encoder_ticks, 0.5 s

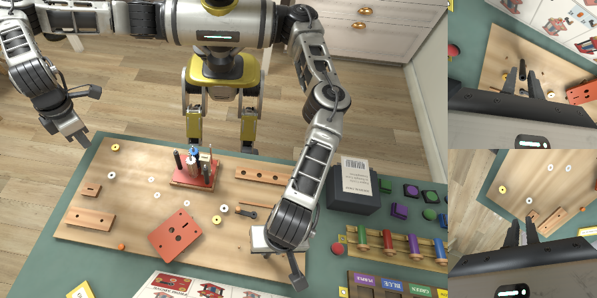R joints 125 66 -114 108 -74 94 -96, 402 -322 184, 0 0 -100, 71 71 0, 15. L joints 89 11 -86 35 86 -92 -151, 618 159 94, 0 0 -100, 9 -100 0, 23. Torso joints 341. Base. Camera 758 60 742, -53 -4 -84, -7 100 0
3472,2803,752,3272,1201,3119,956,15,3066,2172,1075,2448,3028,1003,334,23,341,0,0,2048

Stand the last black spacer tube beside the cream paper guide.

3472,2803,752,3272,1201,3119,956,15,3067,2172,1075,2448,3028,1002,334,0,341,0,0,2048
